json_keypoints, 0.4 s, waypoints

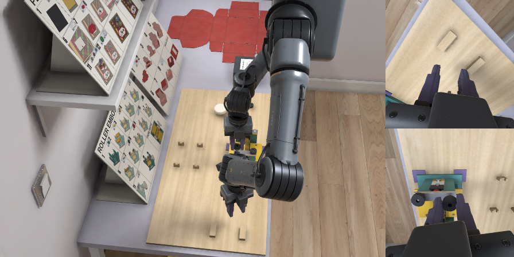R 170 55 158, 0 0 -100, 98 17 0, 24. L 153 304 117, 0 0 -100, 87 50 0, 32. Base. Camera 108 1310 1498, 12 -70 -71, -99 -14 -3
{"right": {"points": [169.8, 54.6, 277.6, 148.3, 51.0, 157.6, 191.2, 58.5, 157.6]}, "left": {"points": [152.3, 304.0, 237.3, 175.5, 317.5, 117.4, 130.0, 291.3, 117.2]}, "base": [0.0, 0.0, 0.000]}

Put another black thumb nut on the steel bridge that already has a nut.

{"right": {"points": [172.1, 49.4, 268.1, 162.0, 47.9, 148.2, 181.7, 51.3, 148.1]}, "base": [0.2, 0.0, 0.000]}
